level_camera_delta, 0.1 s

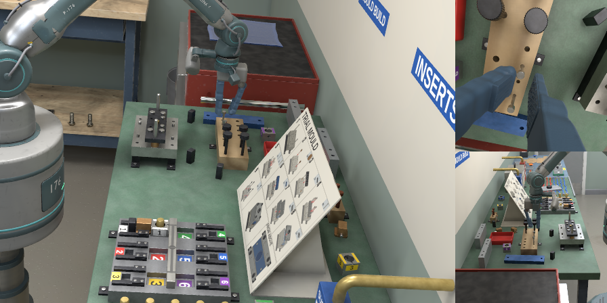R 71 848 1791, -1 100 0, -100 -1 -4, 20. Base. Camera 967, 5 48 88, 99 -11 0

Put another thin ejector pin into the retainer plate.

R506509502500500499500 B500500500
